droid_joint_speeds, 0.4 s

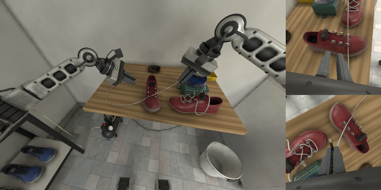R joints 77 45 -60 101 -91 92 -106, 476 -154 181, 14 32 -94, 33 88 35, 4. L joints 60 43 -54 101 -90 62 -52, 503 70 147, 24 -71 -66, -94 1 -35, 15. Torso joints 406. Base. Camera 121 4 431, 71 3 -71, 5 -100 0

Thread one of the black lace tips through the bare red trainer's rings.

[0.22, 0.05, 0.27, -0.46, 0.28, 0.04, 0.91, 1.00, 0.00, 0.00, 0.00, 0.00, 0.00, 0.00, 0.00, 0.86, 0.000, 0.000, 0.000, 0.000]
